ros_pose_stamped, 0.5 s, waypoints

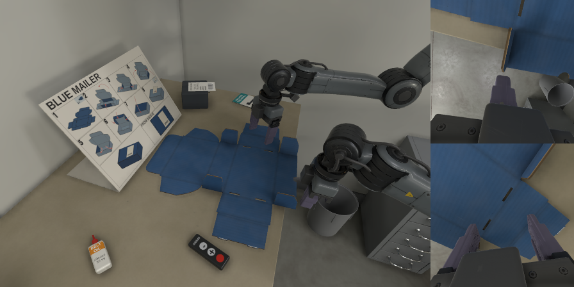R 559 -69 66, 5 2 -100, 74 -67 3, 76. L 390 155 48, 11 1 -99, 7 -100 0, 0. Base. Camera 499 599 582, 24 -71 -66, -94 -33 2
right_pose: {position: {x: 0.5592, y: -0.0688, z: 0.0655}, orientation: {x: 0.912, y: 0.408, z: 0.029, w: 0.003}}
right_gripper: {position: 0.0761}
left_pose: {position: {x: 0.3904, y: 0.1547, z: 0.0478}, orientation: {x: -0.998, y: -0.037, z: -0.054, w: 0.002}}
left_gripper: {position: 0.0000}
base: {forward: 0.0000, left: 0.0000, turn_left: 0.000}

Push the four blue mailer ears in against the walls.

right_pose: {position: {x: 0.5546, y: 0.0030, z: 0.0224}, orientation: {x: 0.909, y: 0.417, z: 0.007, w: 0.002}}
left_pose: {position: {x: 0.3906, y: 0.1536, z: 0.0477}, orientation: {x: -0.998, y: -0.037, z: -0.054, w: 0.002}}
left_gripper: {position: 0.0002}
base: {forward: -0.0001, left: 0.0006, turn_left: 0.000}
